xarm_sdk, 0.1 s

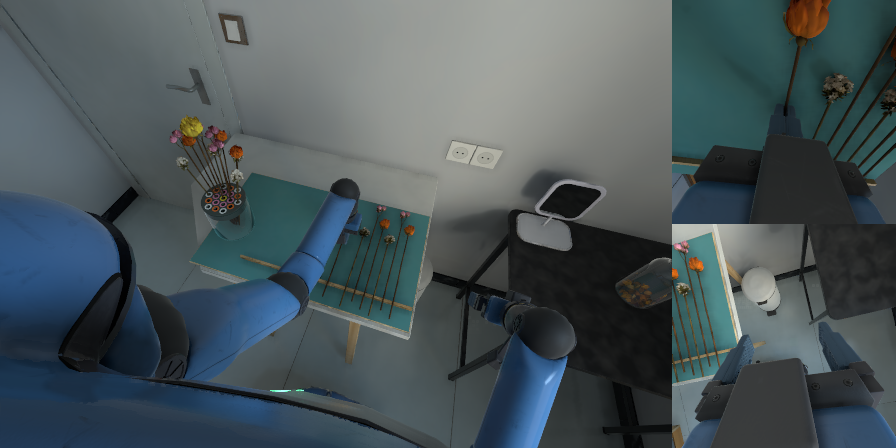R 459 -220 179, 53 0 -85, 0 -100 0, 94. L 594 200 31, 1 0 -100, 7 -100 0, 4. Base. Head 22 54. Camera 99 27 833, 54 22 -81, 37 -93 0
right.set_servo_cartesian([459.3, -220.0, 178.8, 179.8, -32.1, -0.2])
right.set_gripper_position(850)
left.set_servo_cartesian([594.2, 199.9, 31.2, 179.9, -0.6, 3.9])
left.set_gripper_position(34)
base.move(0.0, 0.0, 0.0)
head.move(21.9, 54.0)

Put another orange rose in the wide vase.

right.set_servo_cartesian([459.1, -220.1, 178.9, 179.8, -32.1, -0.2])
left.set_servo_cartesian([590.2, 208.1, 61.9, 180.0, -4.2, 4.3])
left.set_gripper_position(0)
base.move(-0.2, 0.0, 0.0)
